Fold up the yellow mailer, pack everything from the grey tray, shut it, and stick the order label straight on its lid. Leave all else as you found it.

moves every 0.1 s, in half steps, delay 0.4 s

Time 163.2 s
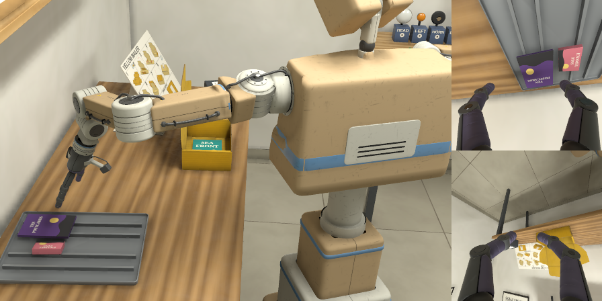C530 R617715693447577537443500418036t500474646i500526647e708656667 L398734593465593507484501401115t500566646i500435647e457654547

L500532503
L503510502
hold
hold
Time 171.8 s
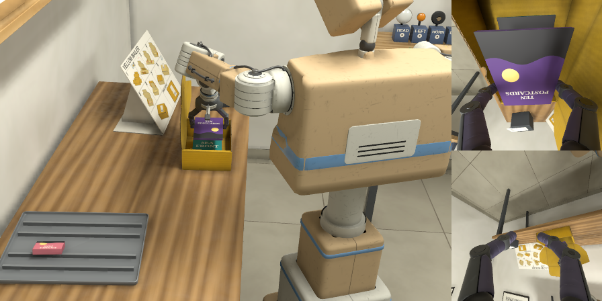C530 R617715694447577537443500418036t500474646i500526647e708656666 L495741712500593537400500499094t500555647i500445647e486653636

L500518497
L500542497
L500558497
L500560497
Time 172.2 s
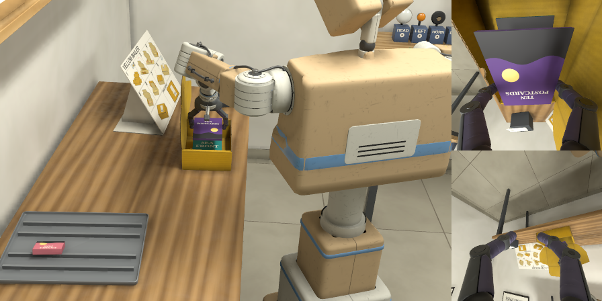C530 R617715694447577537443500418036t500474646i500526647e708656666 L495741712500593537400500499094t500555647i500445647e485653636

L499550494
L501536496
L500526497
L501520496
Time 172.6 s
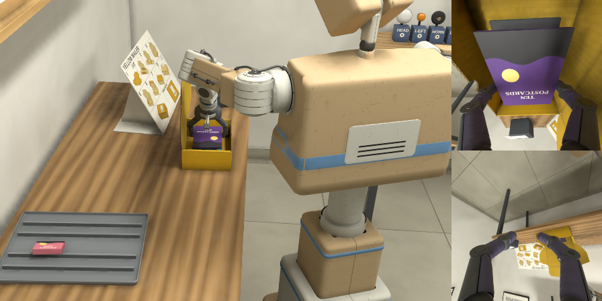C530 R617716694447577537443500418036t500474646i500526647e708656666 L494753712500593537400500499094t500555647i500445647e489661637

L501510496
hold
L499500494
hold
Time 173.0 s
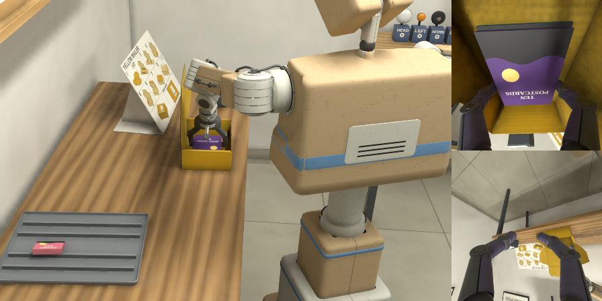C530 R617715694447577537443500418036t500474646i500526647e708656666 L495759712500593537400500499094t500555647i500445647e492665637

Lt500489500i500518500
Lt500496500i500506500
Lt500501500i500499500
Lt500503500i500497500
Lt500505500i500495500
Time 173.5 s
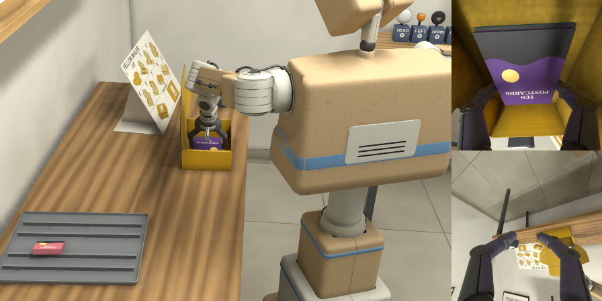C530 R617715694447577537443500418036t500474646i500526647e708656666 L495760712499593537400499499095t500556646i500445647e492667637

Lt500506500i500494500
Lt500506500i500496500
Lt500502500
hold
hold
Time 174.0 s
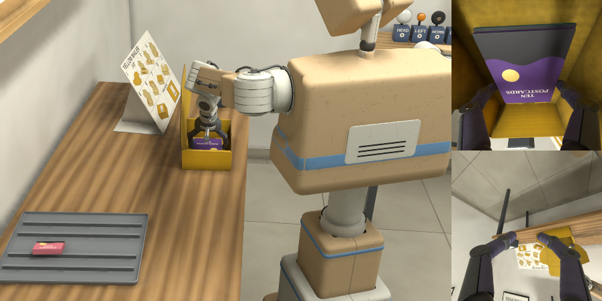C530 R617716694447577537443500418036t500474646i500526647e708656666 L495760712499593537400500499103t500560646i500441647e492667637

L500492497
L500466497
L501436496
L500408493
L501396486e467430488
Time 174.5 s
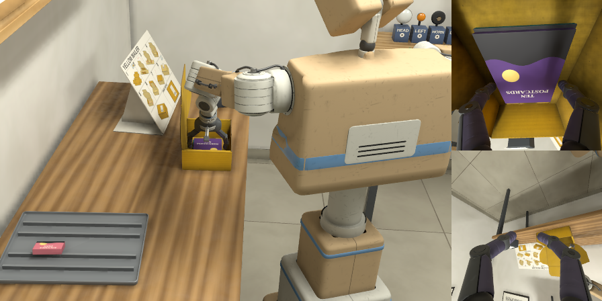C530 R617715694447577537443500418036t500474646i500526647e708656666 L495760712500593537400500499109t500564646i500438647e492667637

L507412450e449434472
L511442414e434450451
L512468410
L510484426
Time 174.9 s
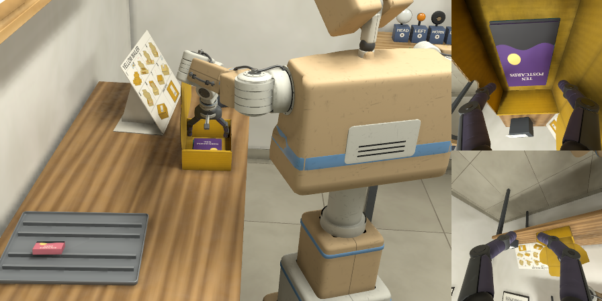C530 R617715694447577537443500418036t500474646i500526647e709656666 L495745711499593538400500499109t500564646i500438647e487659636

L508492432498494499500
L510496430498486499500
L511498411497478498500
L511498394496472499500
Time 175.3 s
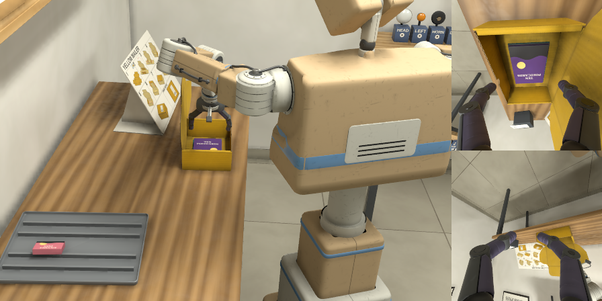C530 R617715693447577537443500418036t500474646i500526647e709656666 L497735696499592538400499499109t500564646i500438647e474647627

L513496378491468498500e486488482
L515494369487466498500e494482491
L506496368481464499500e501472496
L490496368475462497500e496470489
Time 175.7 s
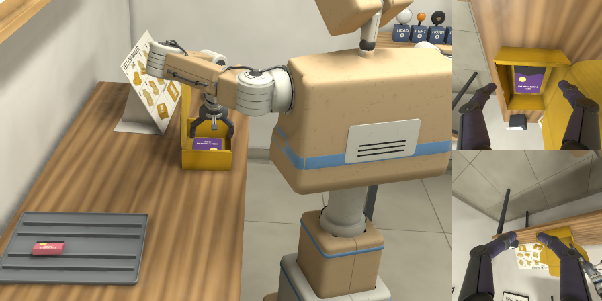C530 R617715694447577537443500418036t500474646i500526647e709656666 L499734679495593537401500487109t500564646i500438647e467647619

L460496376473462493500e471480449
L432496390474462488500
L409500401484462488500
L393498409494464491500
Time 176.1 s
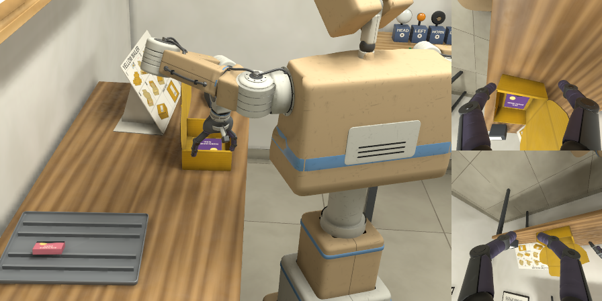C530 R617716694447577537443500418036t500474646i500526647e708656667 L499733648488597523409499459109t500564646i500438647e464642614

L393500416504466498500
L392500420511464506500
L391500419515464513500
L393500419515466521500e535534359
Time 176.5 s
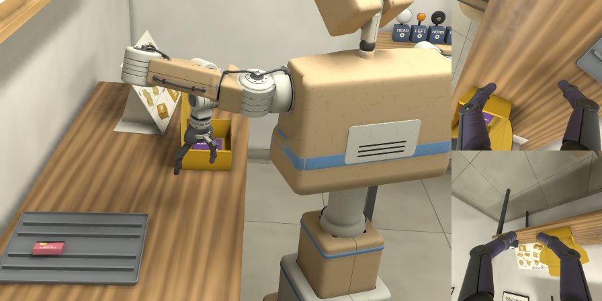C530 R617715694447577537443500418036t500474646i500526647e708656666 L484733628491599510421500438109t500564646i500438647e455642595

L394498422509466522500e536508390
L388496420506466519500e539490410
L388496422503466517500
L387496421502464514500
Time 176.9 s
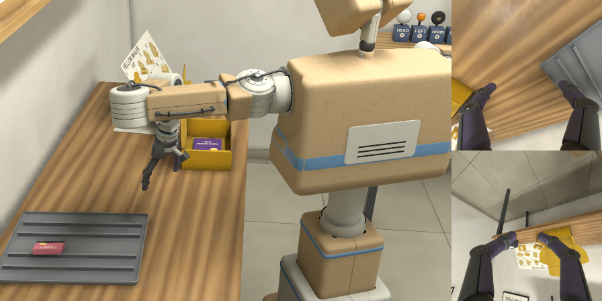C530 R617715693447577537443500418036t500474646i500526647e708656666 L460733612484597516439503421109t500564646i500438647e453651557

L390496424502466511500
L388496422500466507500e513506480
L391496425499466504500
L390498426500466503500
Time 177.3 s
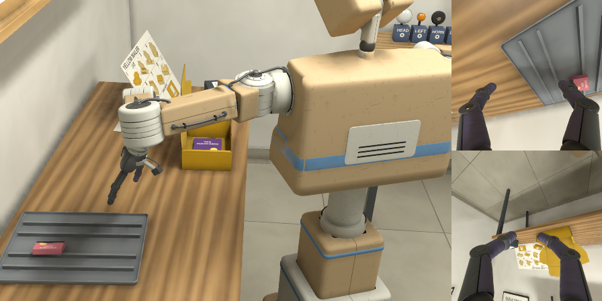C530 R617715693447577537443500418036t500474646i500526647e708656667 L436733595469594514461501408109t500564646i500438647e462652536

L393502429500468503500
L403510433500470503500
L428536452499478502500
L453560470498484503500
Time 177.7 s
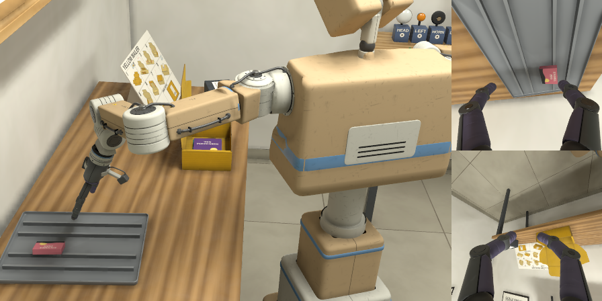C530 R617715693447577537443500418036t500474646i500526647e708656667 L412733578464593505485500401109t500564646i500438647e465652531

L475564487
L492552497
L502528501
Le500508503
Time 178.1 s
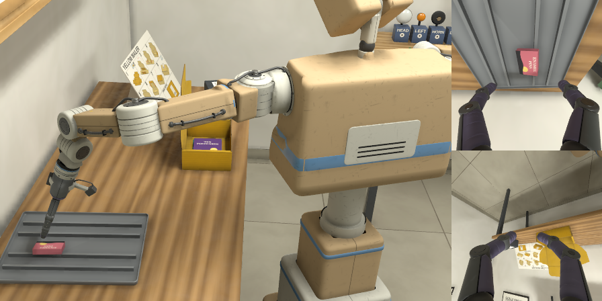C530 R617715693447577537443500418036t500474646i500526647e708656667 L394740565464593498505500400109t500564646i500438647e461651538

hold
hold
hold
hold
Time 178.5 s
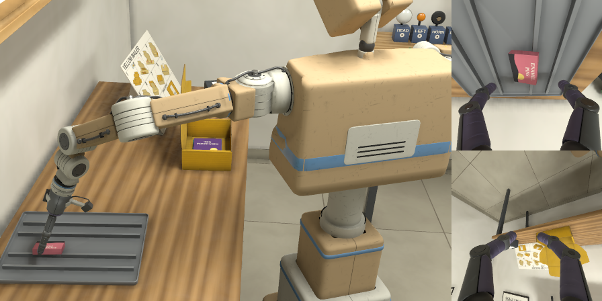C530 R617715694447577537443500418036t500474646i500526647e708656667 L392749564463593497507500400109t500564646i500438647e458654544

hold
L504496501
L506496502
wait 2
L502502501497500500500t500495500i500503500
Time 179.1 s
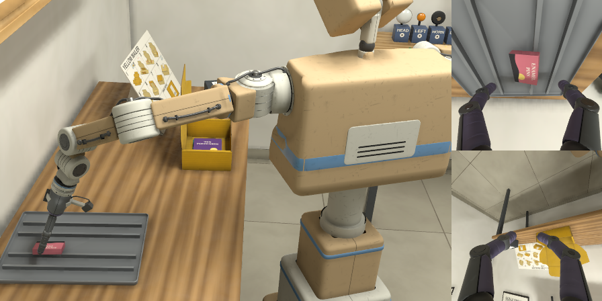C530 R617715693447577537443500418036t500474646i500526647e708656667 L392749565463593497507500400109t500564646i500438647e458654544

L502508501493500500500t500486500i500511500
L502508501488500499500i500511500
L503508500488500499500i500511500
L503508500488500499500t500497500i500511500
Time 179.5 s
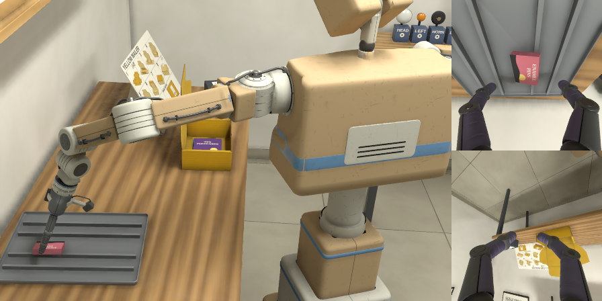C530 R617715693447577537443500418036t500474646i500526647e708656667 L392750565463593496507499400108t500563646i500438647e458654544

L503508500488500499500t500498500i500504500
L502508501490500500500t500496500i500504500
L502508501490500500500t500503500
L503510500490500500500t500495500i500516499
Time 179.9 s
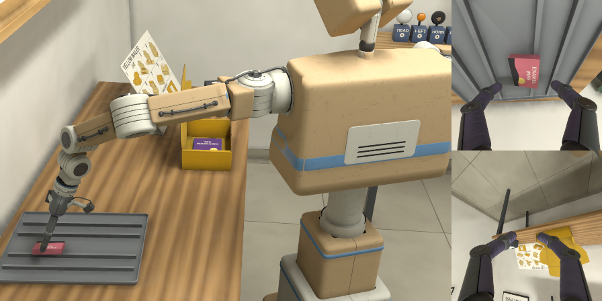C530 R617715694447577537443500418036t500474646i500526647e708656667 L392752565463592490506492401084t500550646i500450647e456654549

L503510500t500498500i500503500
L503510500497500500500t500495500
L504508498t500501500i500497500
L503508500t500498500i500497500
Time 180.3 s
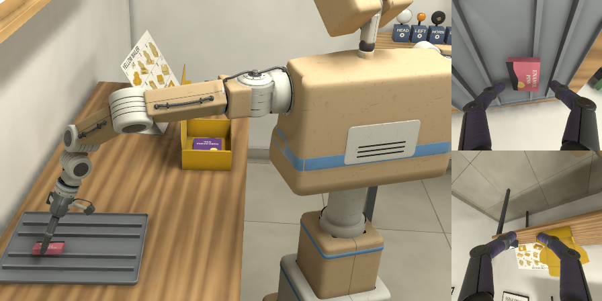C530 R617715693447577537443500418036t500474646i500526647e708656667 L392755565464592483506484402078t500549646i500455647e454654556

L502508497t500498500
L503510500e499510512
L503508500e500512510
Le500508503
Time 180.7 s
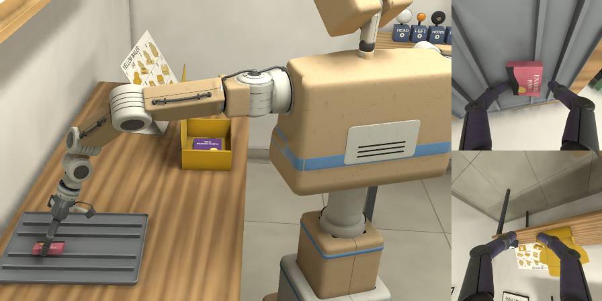C530 R617715693447577537443500418036t500474646i500526647e708656667 L392758565464591480506482402070t500546646i500459647e453654561

L502502497
hold
Li500498501
Lt500494500i500506501
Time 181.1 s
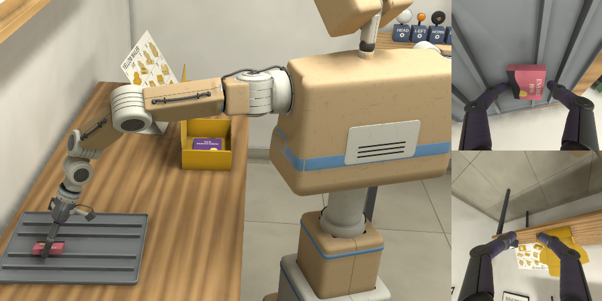C530 R617715694447577537443500418036t500474646i500526647e708656667 L392760565463591481507482402068t500543646i500459646e453656563

Lt500488500i500511501
Lt500488500
Lt500498500i500505500
Lt500495498i500510498
Lt500491498i500517497
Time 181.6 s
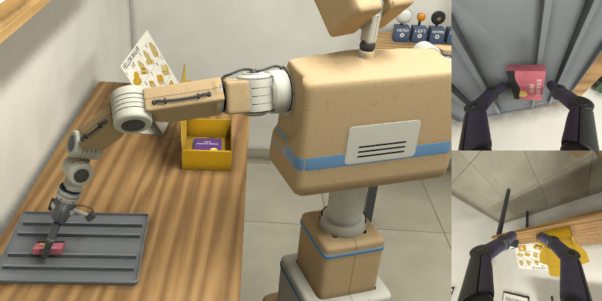C530 R617715694447577537443500418036t500474646i500526647e708656667 L392760566463591481506483402066t500542646i500459646e453656562

Lt500489498i500517497
Lt500489498i500518497
Lt500489498
hold
